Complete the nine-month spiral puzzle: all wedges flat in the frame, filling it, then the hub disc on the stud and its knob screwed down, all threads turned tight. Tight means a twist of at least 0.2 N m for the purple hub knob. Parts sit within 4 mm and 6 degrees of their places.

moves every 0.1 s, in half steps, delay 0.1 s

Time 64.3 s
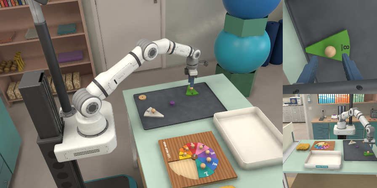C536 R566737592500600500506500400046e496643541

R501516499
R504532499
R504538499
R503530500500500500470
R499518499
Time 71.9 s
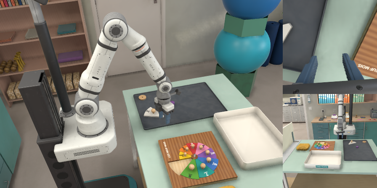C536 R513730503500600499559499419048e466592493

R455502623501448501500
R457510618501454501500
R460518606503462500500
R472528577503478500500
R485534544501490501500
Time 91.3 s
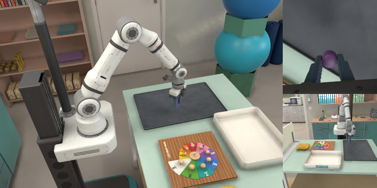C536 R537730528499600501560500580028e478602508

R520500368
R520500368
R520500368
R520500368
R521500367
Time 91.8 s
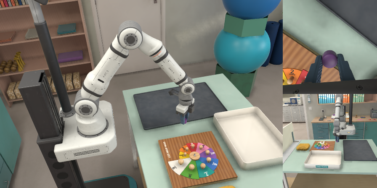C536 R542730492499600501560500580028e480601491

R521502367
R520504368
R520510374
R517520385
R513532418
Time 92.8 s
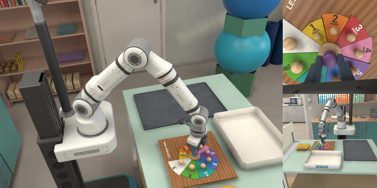C536 R548737449499600500560500580028e488610466

hold
R500506500
R499510501
R500510500
R500508500
R499506499
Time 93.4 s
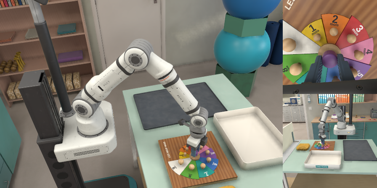C536 R548739449499600500560500580028e489611466

R499508499
R500508500
R500508500
hold
hold
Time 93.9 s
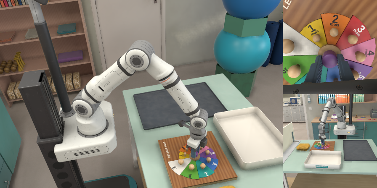C536 R548741449499600500560500580028e490612466

R500502500500516500500
R500502500500538500500
R500502500499570501500
R500502500499600501500
R500502500499614501500
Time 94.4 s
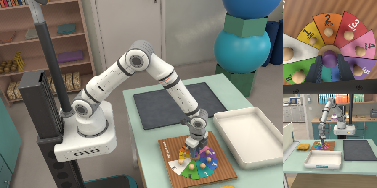C536 R548741449499600500580500561028e490612466

R500502500499616501500
R501502501499616501500
R501502501499616501500
R501502501499616501500
R501502501499618501500
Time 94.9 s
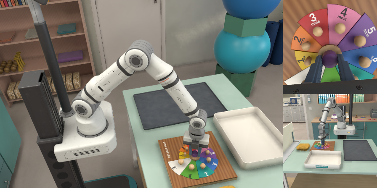C536 R547741448500600500592500460028e490612466

R503502500500618503500
R504502501500616503500
R504502501500616500500
R504502499500616500500
R504502499500616500500
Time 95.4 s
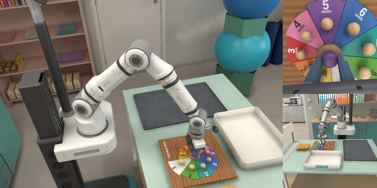C536 R547741449499600500508500400028e490612466

R504502499500618500500
R506502497500618500500
R504502496500616500500
R504502496499616501500
R504502496499616501500
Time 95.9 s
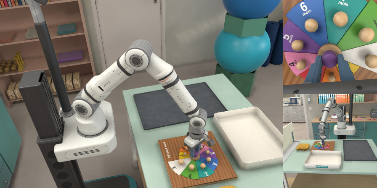C536 R547741449499600500416500445028e490612466

R503502494499616501500
R503502494499618501500
R501502496499618501500
R500502494499616501500
R500502494499616501500
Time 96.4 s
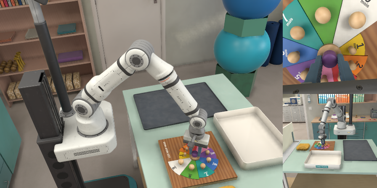C536 R548741449500600500412500548028e490612466

R499502496500616503500
R499502496500616503500
R499502496500610503500
R497502497500570503500
R499502499
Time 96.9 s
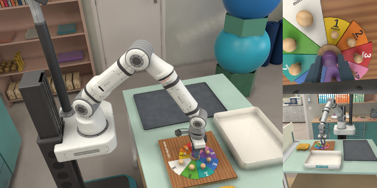C536 R548741449500600500498500600028e490612466

hold
hold
R499500499501484501510
R497500500501462501507
R497500500500428500500
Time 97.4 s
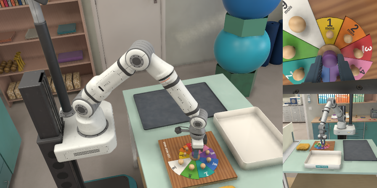C536 R548741449500600500505500600028e490612466

R499500499500398500500
R500500500500384500500
R500500500501380501500
R500500500501380501500
R500498500500382500500
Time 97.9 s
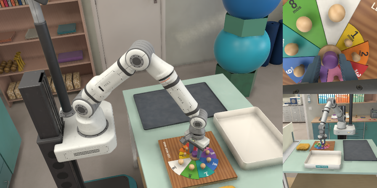C536 R548741449499600500425500566035e490612466

R500498500501382499500
R500500500501380499500
R499500499500380500500
R499500501500380500500
R499500501500382500500
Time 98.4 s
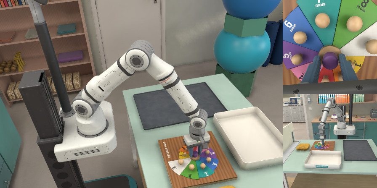C536 R548741449500600500407499463035e490612466

R500500500500382500500
R500500500501380501500
R500500500501380501500
R500500500501382499500
R500498500501382499500
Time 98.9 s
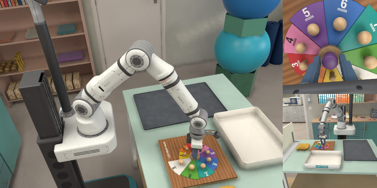C536 R548741449499600500492500400035e490612466

R499498499500380500500
R500500500500380500500
R500500500500380500500
R500500500501382499500
R500500500501382499500
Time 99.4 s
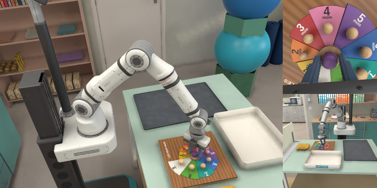C536 R548741449499600500585501448035e490612466

R500500500500380500500
R500500500500380500500
R500498500501382499500
R499498499501382499500
R499500499500388500500
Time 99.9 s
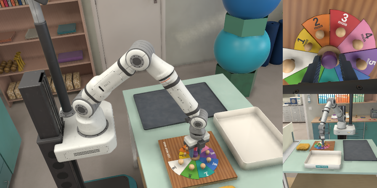C536 R548741449499600500585501553035e490612466

R500500500500430500500
R500500500500474500500
hold
hold
R500500500500518500486
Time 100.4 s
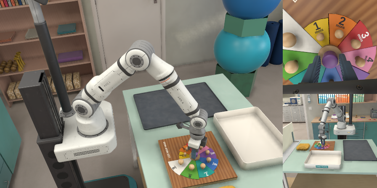C536 R548741449499600500546501589035e490612466

R500500500500540500500
R500500500500572500500
R500500500500602500500
R500500500500616500500
R500500500499618501500
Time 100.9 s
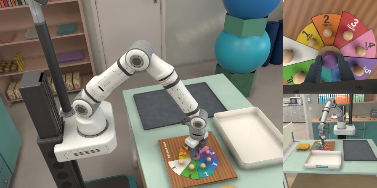C536 R548741449499600500583501556029e490612466

R501500501499618501500
R501500501499620501490
R501500501499620501500
R501500501499620501500
R503500500499618501500
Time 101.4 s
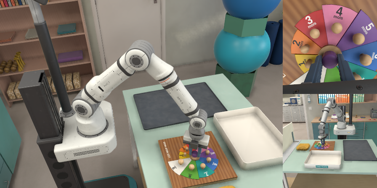C536 R547741449500600500587500451029e490612466

R503500500499618501500
R503500500499620501500
R503500500500620500500
R504500499500618500500
R504500499500618500500
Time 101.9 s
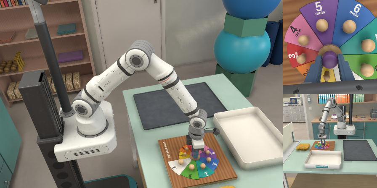C536 R547741449499600500495500400028e490612466

R504500499499620501500
R503500497499620501500
R503500497499620501500
R503500497499618501500
R503500497499618501500
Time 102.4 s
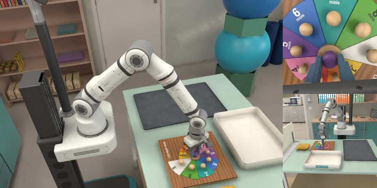C536 R547741449500600500409500460028e490612466

R501500496499620501500
R501500496499620501500
R500500497499618501500
R500500497500618503500
R500500497500620503500
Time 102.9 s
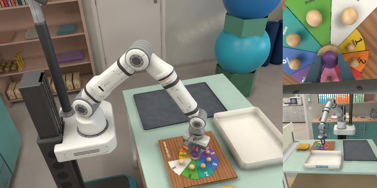C536 R548741449500600500423500563028e490612466

R500500497500620503500
R499500499500610503500
R499500499500570503500
hold
R499500499501504501500
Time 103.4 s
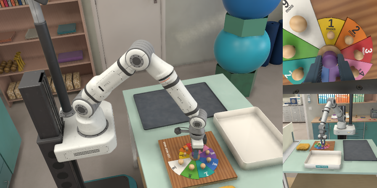C536 R548741449500600499507501600028e490612466

hold
hold
R499500499501482501510
R499498499501460501507
R499498499501428501500
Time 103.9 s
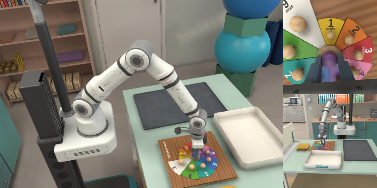C536 R548741449500600499501501600028e490612466

R500500500501398501500
R499500501501382501500
R499500501501380501500
R500500500501380499500
R500500500501380499500
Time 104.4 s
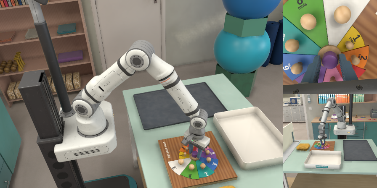C536 R548741449499600500418499557035e490612466

R500498500500382500500
R500498500500382500500
R500500500500380500500
R500500500500380500500
R500500500501380501500
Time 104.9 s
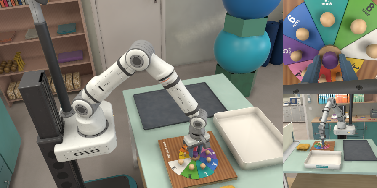C536 R548741449499600499412499452035e490612466

R500500500503380500500
R500500500501382499500
R499500499500382500500
R500498500500380500500
R500500500500380500500
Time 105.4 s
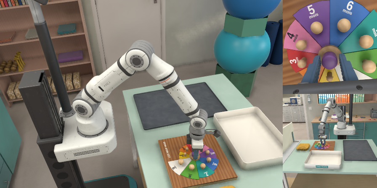C536 R548741449499600500503500400035e490612466

R500500500501380499500
R499500501501380499500
R500500500500382500500
R500498500500382500500
R500500500500380500500
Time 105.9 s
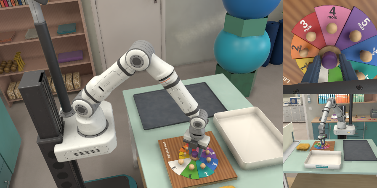C536 R548741449499600500591501458035e490612466

R499500499501380499500
R500500500501382499500
R500498500500382500500
R500498500500380500500
R500500500500388500500
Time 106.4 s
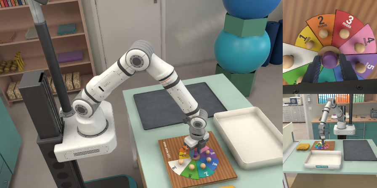C536 R548741449499600500578501563035e490612466

R500500500501430499500
R500500500500474500500
R499500499500496500500
hold
hold
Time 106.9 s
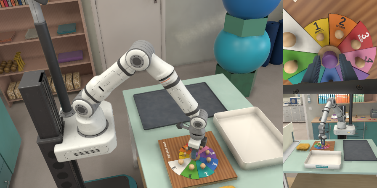C536 R548741449499600500545501589035e490612466

R500498500500518500486
R500498500500538500500
R500500500500570500500
R500500500500598500500
R500500500499610501500
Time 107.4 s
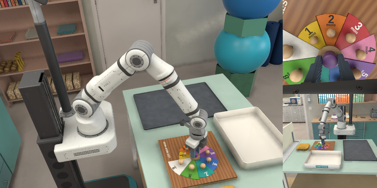C536 R548741449499600500575500566029e490612466

R500500500499612501500
R500500500499614501500
R501500501499614501490
R501500501499614501500
R501500501499614501500
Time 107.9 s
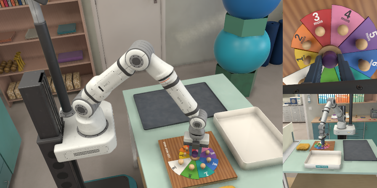C536 R547741449500600500595500468029e490612466

R501500501499612501500
R501500501499612501500
R503500500500614503500
R503500500500614500500
R503500500500614500500
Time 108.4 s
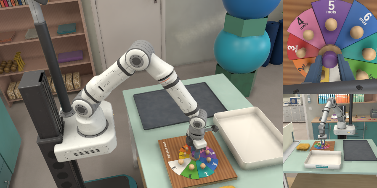C536 R547741449499600500519500402029e490612466

R503500500500614500500
R503500500500614500500
R503500500499612501500
R503500497499612501500
R503500497499614501500
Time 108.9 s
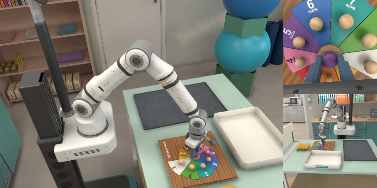C536 R547741449500600500424500435029e490612466

R503500497499614501500
R501500499499612501500
R501500499499600501500
R500502497500590503500
R500502497500584503500
